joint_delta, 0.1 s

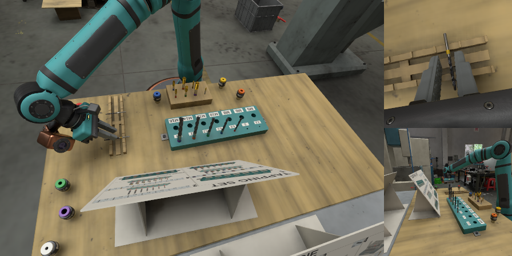R joints 67 7 106 21 97 33, 347 -465 50, 13 57 -81, 97 -22 0, 18. Camera 751 -438 627, -46 33 -83, 45 89 11

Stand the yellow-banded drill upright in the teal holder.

R500502505500493497500
